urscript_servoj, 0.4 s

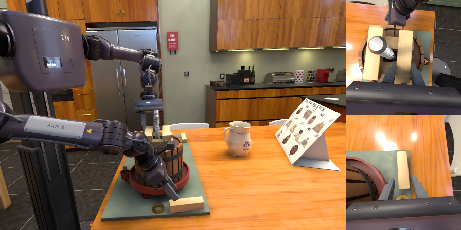R joints 40 17 -56 63 -34 -35 -125, 625 -33 865, 45 28 -85, 52 -85 0, 40. L joints 74 52 -89 113 -57 -10 -99, 465 96 1020, 19 -39 -90, -89 -46 1, 31. Torso joints 865. Base. Camera 854 -511 1265, -41 88 -25, 91 41 -3
servoj([0.6958, 0.3044, -0.9762, 1.1025, -0.6011, -0.6075, -2.1730]) # right
rq_move(162) # right
servoj([1.2927, 0.9149, -1.5448, 1.9662, -0.9944, -0.1787, -1.7267]) # left
rq_move(183) # left
set_torso([0.865])
set_base([0.000, 0.000, 0.0000])

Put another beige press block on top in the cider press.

servoj([0.6959, 0.3041, -0.9762, 1.1015, -0.6012, -0.6071, -2.1732]) # right
servoj([1.2923, 0.9146, -1.5456, 1.9677, -0.9955, -0.1808, -1.7253]) # left
rq_move(148) # left
set_base([0.000, 0.000, -0.0004])
